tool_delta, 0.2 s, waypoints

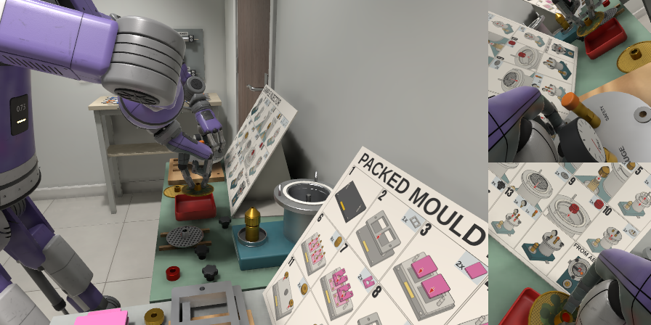R -114 343 733, 0 100 -2, 98 0 20, 4, tips 15 33 124, 15 60 126, 7 45 63, -10 43 56. L -111 367 1034, 11 99 2, -51 4 86, 5, tips 16 -33 107, 19 -62 109, 6 -44 63, -13 -55 121. Base. Camera 423, 0 37 93, 100 0 0

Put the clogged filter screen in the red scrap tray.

R507490519500500502496t501507498i501493498m500500501r500500501 L501500498500500500495t504476485i504524482m500500500r499493503 B500500500
